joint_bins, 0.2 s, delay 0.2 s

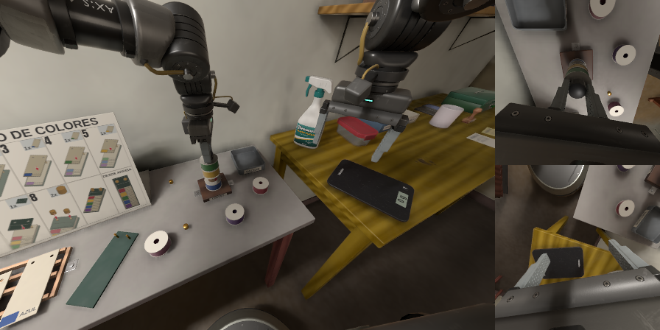R joints 156 34 -124 119 -73 49 -152, 400 -266 238, 0 0 -100, 66 75 0, 110. L joints 133 0 -123 87 -60 45 -96, 531 48 150, 0 0 -100, -100 4 0, 30. Torso joints 562. Base. Camera 134 -13 446, 74 -11 -66, -14 -99 0

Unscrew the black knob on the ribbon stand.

128 128 128 128 128 128 128 255 124 129 136 125 117 124 209 42 128 128 128 128
